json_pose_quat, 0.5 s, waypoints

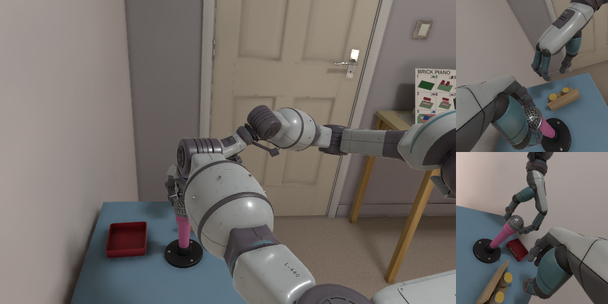R 756 -231 166, 38 0 -92, 75 58 31, 39, tips 21 28 153, 33 88 155, 9 88 154. L 793 -75 175, 0 0 -100, -59 81 0, 48, tips 22 -23 153, 30 -91 154, 5 -91 154. Camera 648 692 781, 4 -87 -48, -99 -9 6
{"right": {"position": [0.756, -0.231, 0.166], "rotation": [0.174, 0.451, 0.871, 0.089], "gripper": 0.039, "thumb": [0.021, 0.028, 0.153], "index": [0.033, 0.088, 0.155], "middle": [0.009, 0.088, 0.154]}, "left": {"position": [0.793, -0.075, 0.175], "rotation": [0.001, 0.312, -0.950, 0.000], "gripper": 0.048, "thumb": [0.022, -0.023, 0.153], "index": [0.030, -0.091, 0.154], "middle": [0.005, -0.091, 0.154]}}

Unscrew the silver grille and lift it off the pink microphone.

{"right": {"position": [0.756, -0.231, 0.165], "thumb": [0.022, 0.028, 0.153], "index": [0.033, 0.087, 0.155], "middle": [0.009, 0.087, 0.154]}, "left": {"position": [0.795, -0.077, 0.175], "rotation": [0.003, 0.677, -0.736, -0.001], "gripper": 0.033, "thumb": [0.023, -0.033, 0.152], "index": [0.029, -0.085, 0.153], "middle": [0.006, -0.088, 0.154]}}
